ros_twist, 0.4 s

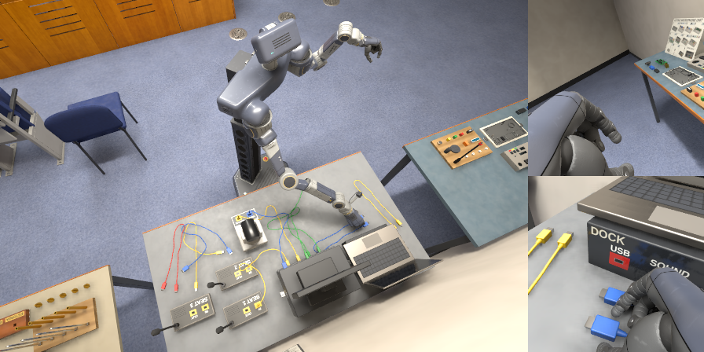R 714 -194 15, 27 42 -87, 84 -55 0, 19, tips 15 23 124, 15 71 126, 7 43 74, -10 40 66, -21 40 59. L 412 472 474, 47 2 -88, -61 -72 -34, 14, tips 15 -27 124, 15 -67 125, 6 -43 74, -10 -40 66, -22 -39 60. Base. Camera 438 -821 1477, -20 38 -90, 89 47 0

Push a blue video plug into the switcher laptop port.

right_twist: {linear: {x: 0.000, y: 0.000, z: 0.000}, angular: {x: 0.00, y: 0.00, z: 0.00}}
right_gripper: {position: 0.009}
right_thumb: {thumb_x: 0.001, thumb_y: 0.012, thumb_z: 0.000}
right_index: {index_x: 0.000, index_y: -0.017, index_z: 0.000}
right_middle: {middle_x: 0.000, middle_y: 0.000, middle_z: 0.000}
right_ring: {ring_x: 0.000, ring_y: 0.000, ring_z: 0.000}
right_little: {little_x: 0.000, little_y: 0.000, little_z: 0.000}
left_twist: {linear: {x: 0.000, y: 0.000, z: 0.000}, angular: {x: 0.00, y: 0.00, z: 0.00}}
left_gripper: {position: 0.014}
left_thumb: {thumb_x: 0.000, thumb_y: 0.000, thumb_z: 0.000}
left_index: {index_x: 0.000, index_y: 0.000, index_z: 0.000}
left_middle: {middle_x: 0.000, middle_y: 0.000, middle_z: 0.000}
left_ring: {ring_x: 0.000, ring_y: 0.000, ring_z: 0.000}
left_little: {little_x: 0.000, little_y: 0.000, little_z: 0.000}
cmd_vel: {linear: {x: 0.000, y: 0.000}, angular: {z: 0.000}}
